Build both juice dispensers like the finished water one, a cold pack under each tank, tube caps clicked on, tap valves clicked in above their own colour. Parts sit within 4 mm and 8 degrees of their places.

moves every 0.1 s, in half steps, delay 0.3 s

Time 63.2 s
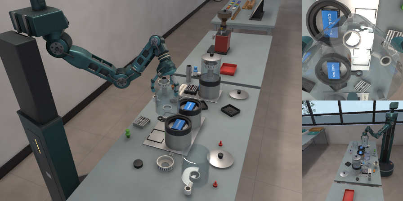C532 R514668546499600500440500580123t500430653i560534653m439535652e455656556

R545498457502456499500i456481495m544479496
R553502449502448499500i456481495m544479496
R548510449501450497500i456481495m544479496
R537522459501458497500i456481495m544479496
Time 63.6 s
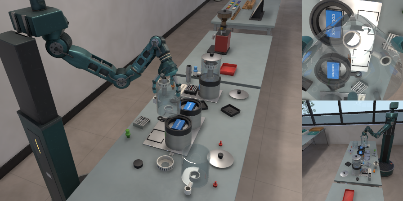C532 R517669542499600500429500571123t500430653i560534653m439535652e456654552

R522528478501476497500i456481495m545479496
R510530493500490500500t500529500i456481495m545479496
R500520500i456481495m545479496
R498506501i456481495m545479496
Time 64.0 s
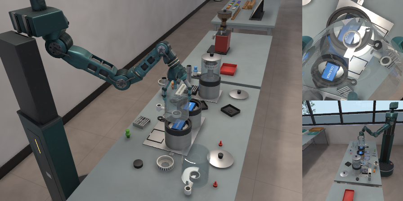C532 R527672533499600500410499544123t500430653i560534653m439535652e457653544

Ri456481495m545479496
Ri456481495m545479496
Ri456481495m545479496
Ri456481495m545479496
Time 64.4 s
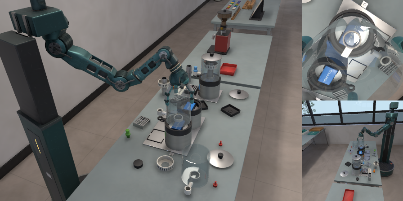C532 R527676532499600500409499542123t500430653i560534653m439535652e456654544

Ri456481495m545479496
Ri456481495m545479496
R497496499i456481495m545479496
Ri456481495m545479496
Ri456481495m545479496
Ri456481495m545479496
R498500501i456481495m545479496
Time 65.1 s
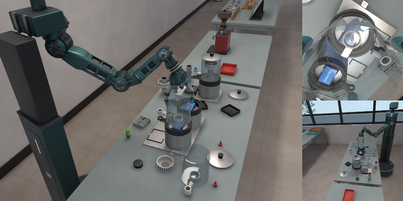C532 R527676532499600500409499542123t500430653i560534653m439535652e456654544

R498504501i456481495m545479496
R500508500i456481495m545479496
R500510500i456481495m545479496
R500510500500502500500i456481495m545479496
R500508500i456481495m545479496
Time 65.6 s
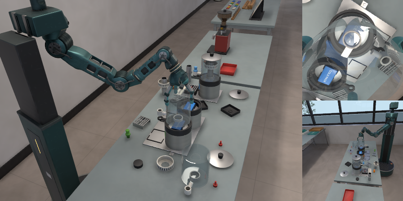C532 R527677532499600500409499542123t500430653i560534653m439535652e456655544

R500508500i456481495m545479496
R498508501i456481495m545479496
R498508501i456481495m545479496
R498508501i456481495m545479496
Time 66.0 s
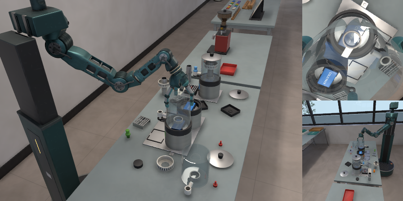C532 R527679532499600500410499543123t500430653i560534653m439535652e455656544

R498508501i456481495m545479496
R500506500i456481495m545479496
Ri456481495m545479496
Ri455481495m545479496
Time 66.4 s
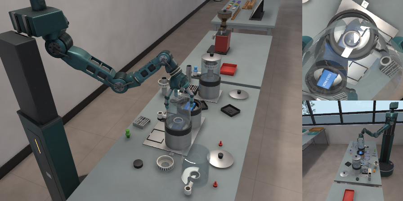C532 R527682532499600500410499543123t500430653i560534653m439535652e454657545

Ri456481495m545479496
R498502501t500524500i463482497m539482498
R498500501t500510501i484493501m516492502
Rt500499500i501500500m499500500
R500498500
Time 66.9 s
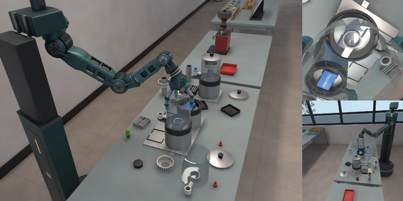C532 R527682532499600500410499543124t500429653i560535652m439535652e454657545

R500496500t500499500i501501500m499501500
R500480500t500499500i501501500m499501500
R500462500t500496500i504502500m497502500
R500452500t500495500i505503500m496502500
R498454501t500497500m498501500
R498460501
